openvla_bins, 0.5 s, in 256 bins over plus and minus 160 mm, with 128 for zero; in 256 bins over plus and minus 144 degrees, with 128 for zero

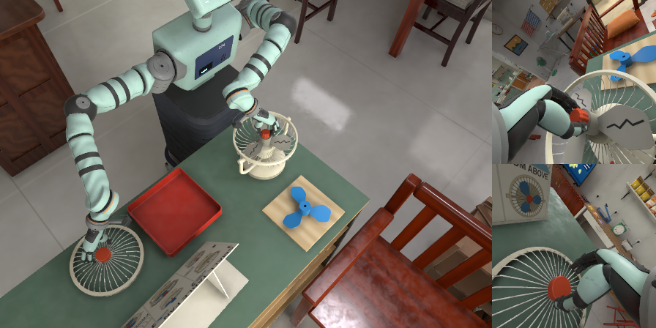R -449 270 1168, -1 52 85, -54 71 -44, 58, tips 13 4 105, 18 75 106, 3 75 106. L 68 -107 1303, -1 53 85, -100 -2 0, 22, tips 13 -22 105, 18 -57 105, 3 -57 105. Base. Camera 1230, 1 -53 -85

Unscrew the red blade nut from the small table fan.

128 128 128 128 128 128 185 128 128 128 128 128 128 128 128 128 128 129 128 128 137 142 88 126 148 134 129 115 131 128 119 131 128 128 128
